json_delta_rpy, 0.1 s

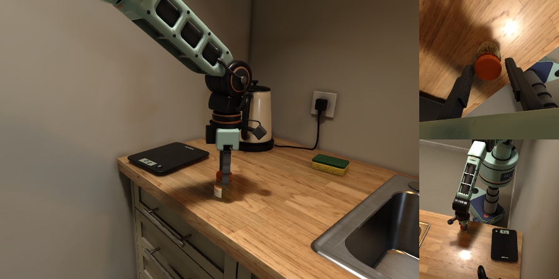R 433 -589 55, 0 0 -100, -99 -13 0, 47. Camera -154 -587 338, 95 6 -31, 7 -100 3

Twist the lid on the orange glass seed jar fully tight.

{"arm": {"position": {"x": 1.7, "y": -0.9, "z": -0.4}}}
